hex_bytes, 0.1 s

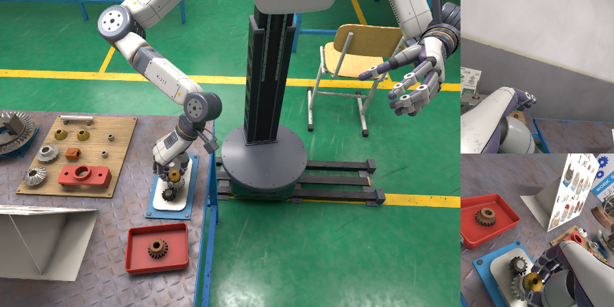R -152 708 494, 1 100 -1, -92 0 -39, 23, tips 15 27 124, 21 66 125, 4 65 125, -12 60 121, -28 61 109. L 267 363 447, -87 44 -23, -6 36 93, 96, tips 15 12 123, 21 -106 124, 4 -106 125, -13 -107 122, -28 -104 102. Base. Camera 1547, 0 78 63, 100 0 0

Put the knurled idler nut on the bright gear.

802809801812810AD2E86800800800800800800800800800800800800800800800800800800800800800000800800800800800800800800800800800800800800800800800800
